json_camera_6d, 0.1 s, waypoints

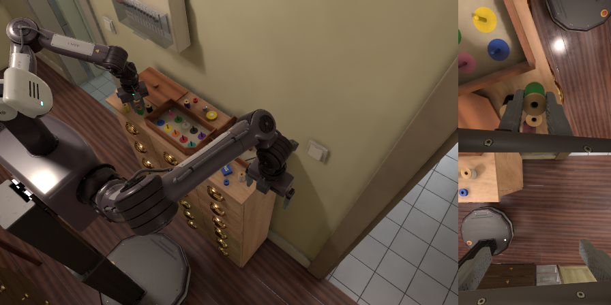R 109 116 896, 2 56 83, 81 48 -35, 110. L -384 -190 1348, 3 56 82, -92 35 -21, 26. Base. Camera 1087, -2 -56 -83
{"right": {"position": [0.109, 0.116, 0.896], "rotation": [0.593, -0.672, 0.444, 0.805, 0.480, -0.348], "gripper": 0.110}, "left": {"position": [-0.384, -0.190, 1.348], "rotation": [0.402, 0.749, -0.527, -0.915, 0.346, -0.207], "gripper": 0.026}, "base": [0.000, 0.000, 0.000]}

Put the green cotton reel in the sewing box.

{"right": {"position": [0.110, 0.115, 0.897], "rotation": [0.593, -0.672, 0.444, 0.805, 0.479, -0.349], "gripper": 0.110}, "left": {"position": [-0.328, -0.204, 1.329], "rotation": [0.398, 0.751, -0.527, -0.917, 0.343, -0.203], "gripper": 0.023}, "base": [0.000, 0.000, 0.000]}
